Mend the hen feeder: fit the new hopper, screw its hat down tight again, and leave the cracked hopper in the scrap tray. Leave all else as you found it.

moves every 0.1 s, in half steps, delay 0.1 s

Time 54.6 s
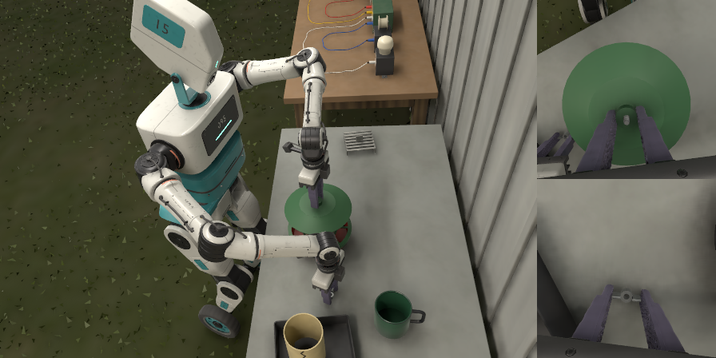C546 R505822427500600500548500588041e435728418 L502775484500600500543500591050e506695558

hold
hold
R500486500 L500488500
R500464500 L500464500e493474505
R500440502 L506442513500500500540
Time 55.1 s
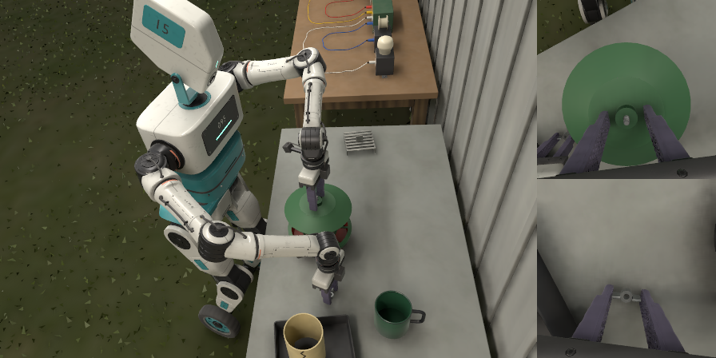C546 R505819427500600500548500588041e435726417 L502772484500600500543500591052e506693558

R499418506 L512430535500500500540
R498406516 L521438558500500500540
R498404529 L530458579500500500540
R497408539 L536476592500500500540e513488591
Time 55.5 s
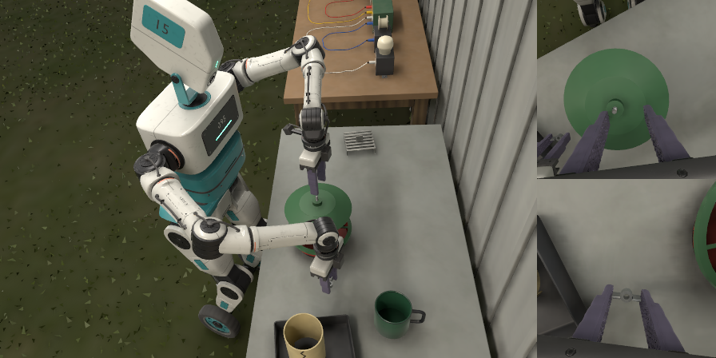C546 R505802429501600500548500588041e433716415 L505760493500600500543500590073e508687571

R498412547 L538484594502500500540e509492592
R498414551 L536484594502500502536e505496590
R497416553 L536482594e499500589
R496424561e510456517 L538482594e495504587
